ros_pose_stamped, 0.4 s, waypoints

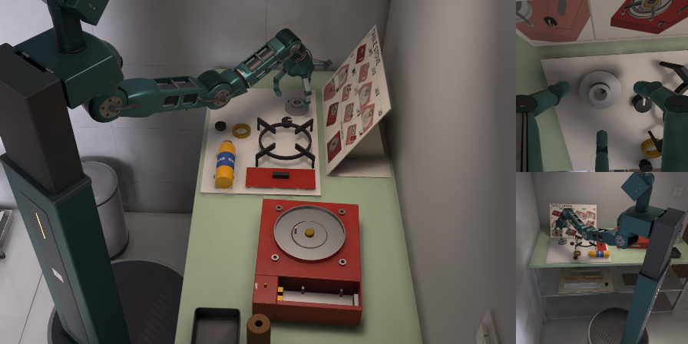R 715 -129 74, 1 -1 -100, -99 -12 -1, 100, tips 0 -58 153, 50 29 153, -50 29 153. Base. Camera -627 -1156 1370, 53 47 -70, 67 -74 1
pose: {position: {x: 0.7149, y: -0.1285, z: 0.0744}, orientation: {x: -0.747, y: 0.665, z: -0.005, w: 0.001}}
gripper: {position: 0.0995}
thumb: {thumb_x: 0.0000, thumb_y: -0.0583, thumb_z: 0.1528}
index: {index_x: 0.0503, index_y: 0.0290, index_z: 0.1526}
middle: {middle_x: -0.0501, middle_y: 0.0289, middle_z: 0.1527}
base: {forward: 0.0000, left: 0.0000, turn_left: 0.000}

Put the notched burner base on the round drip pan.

pose: {position: {x: 0.7189, y: -0.1277, z: 0.0235}, orientation: {x: -0.747, y: 0.665, z: 0.000, w: 0.001}}
gripper: {position: 0.0999}
thumb: {thumb_x: 0.0000, thumb_y: -0.0578, thumb_z: 0.1531}
index: {index_x: 0.0508, index_y: 0.0289, index_z: 0.1526}
middle: {middle_x: -0.0506, middle_y: 0.0287, middle_z: 0.1527}
base: {forward: -0.0001, left: 0.0000, turn_left: 0.000}
